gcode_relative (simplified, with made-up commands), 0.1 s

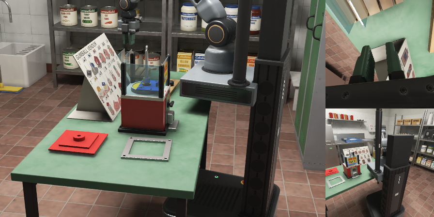R 551 -114 201, -1 0 -100, -100 2 1, 22. Base. Camera -375 1892 718, 32 -87 -37, -94 -35 2

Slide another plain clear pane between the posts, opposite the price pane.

G91 G1 X12.0 Y-21.3 Z-7.5 A0.0 B0.0 C2.6 S22.2
